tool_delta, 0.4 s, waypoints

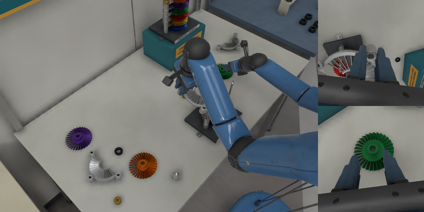R 331 917 966, -25 71 66, 93 0 36, 43. L 74 736 662, -13 97 22, -44 -25 86, 20. Base. Camera 1004, -1 78 62, 100 1 0

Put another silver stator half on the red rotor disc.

R525505542495501505500 L388527520517491568480 B500500500
